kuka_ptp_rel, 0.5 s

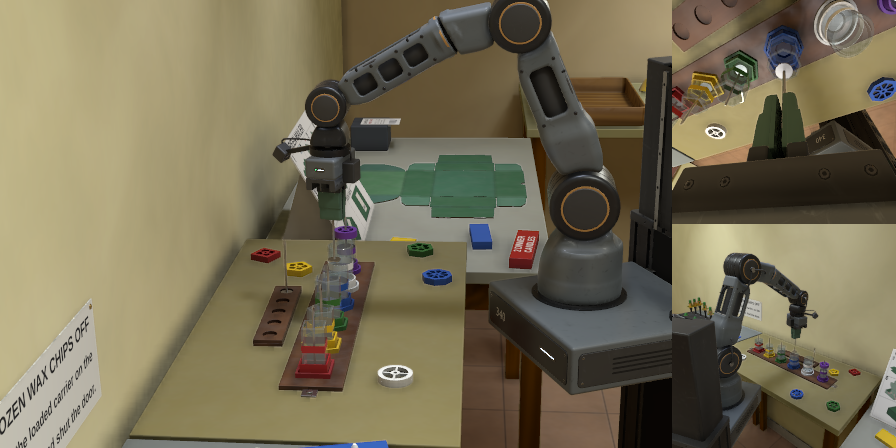R joints 26 14 106 0 60 13, 436 -181 181, -1 0 -100, -63 -77 0, 3. Torso joints 496. Base. Camera 955 1569 758, -27 -91 -31, -95 30 -3

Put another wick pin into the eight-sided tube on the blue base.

PTP_REL {A1 -0.14, A2 2.19, A3 2.79, A4 -0.23, A5 -5.43, A6 0.28}
GRIP(0.0)
